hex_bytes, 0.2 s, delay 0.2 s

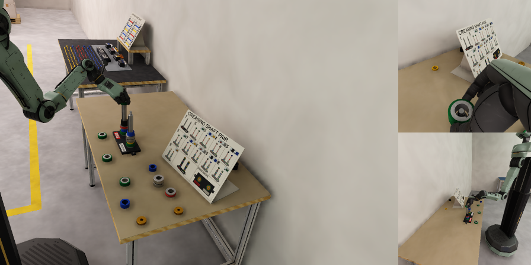R -329 711 1457, 30 85 43, 83 0 -56, 26, tips 19 24 148, 20 86 150, 8 54 76, -13 51 67. Base. Camera 947, 7 51 86, 99 -13 0

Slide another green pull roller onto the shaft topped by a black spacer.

7B4807873800800800E7D800800800800800800800800800800800800800800800
